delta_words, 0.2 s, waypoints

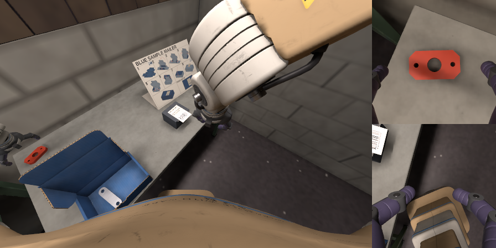R 89 345 249, 16 93 34, 90 0 -43, 46, tips 0 -32 146, 0 31 147. L -746 536 235, -48 87 13, 26 0 97, 116, tips 0 67 146, 0 -66 147. Base. Head 0 54. Camera 1412, 0 81 58, 100 0 0

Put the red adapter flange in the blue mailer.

R right 0 close 1t500500500i500500500 L left 6 down 40 away 2 tipaway 0 open 1i500500500 B500500500
